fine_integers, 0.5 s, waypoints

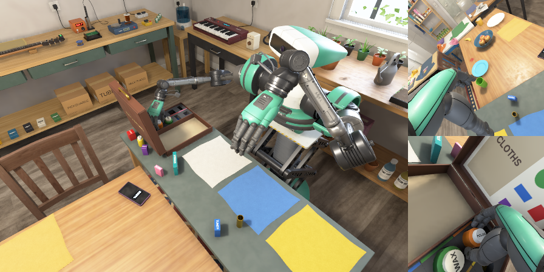R 492 -514 827, 1 -1 -100, 91 42 1, 42, tips 15 18 124, 24 75 125, 6 75 125, -10 40 63, -22 40 58. L 534 173 1244, 0 -1 -100, -100 0 0, 96, tips 15 12 123, 21 -106 124, 4 -106 125, -13 -107 122, -28 -104 102. Base. Camera 930 495 1717, -43 -59 -68, -78 62 -4
49201,-51370,82702,16871,26313,-30,4205,1544,1780,12448,2365,7489,12538,649,7481,12508,-981,4019,6310,-2192,3987,5767,53375,17346,124443,22180,-22225,95,9600,1506,1202,12308,2107,-10567,12423,400,-10621,12530,-1253,-10690,12154,-2813,-10438,10221,0,0,0

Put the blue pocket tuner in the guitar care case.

49137,-51276,85350,16870,26312,-31,4174,1558,1746,12451,2363,7510,12541,602,7503,12506,-980,4019,6594,-2131,3881,5951,53378,17359,124437,22180,-22224,95,9600,1506,1202,12308,2107,-10567,12423,400,-10621,12530,-1253,-10690,12154,-2813,-10438,10221,5,11,2
